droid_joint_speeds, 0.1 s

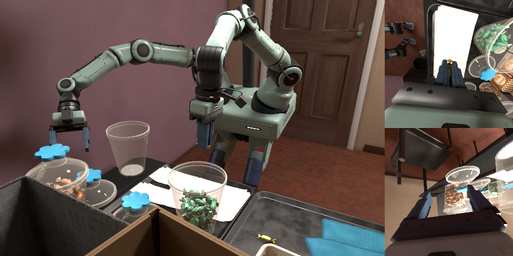R joints 21 53 -1 47 41 54 -94, 606 -295 97, 54 54 -64, -71 70 0, 86. L joints -47 54 -68 71 -145 -68 74, 483 110 161, 7 -4 -100, 100 -3 7, 11. Torso joints 278. Camera 1146 466 522, -79 -47 -39, -51 86 -1

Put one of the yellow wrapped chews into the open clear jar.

[0.00, 0.01, 0.00, -0.01, 0.00, 0.00, 0.00, 0.09, -0.33, 0.21, -0.04, -0.23, 0.06, -0.06, 0.46, 0.91, 0.000]
